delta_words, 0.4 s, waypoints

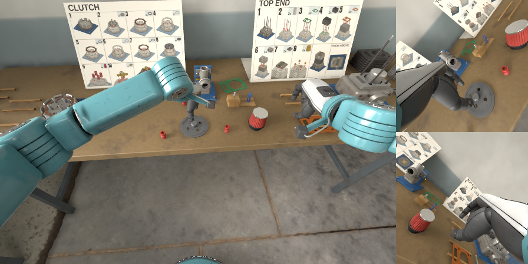R 272 359 371, 4 90 44, 1 -44 90, 21, tips 15 21 125, 16 72 125, 7 43 74. L -13 429 414, 0 100 0, -24 0 -97, 25, tips 15 -19 125, 15 -74 125, 6 -44 74. Base. Camera 1302, 0 79 61, 100 0 0

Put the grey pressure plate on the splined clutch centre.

R right 0 close 1t500501500i500500500m500501500 L down 54 tipaway 1 cw 1 close 1t500500500i500500500m500500500
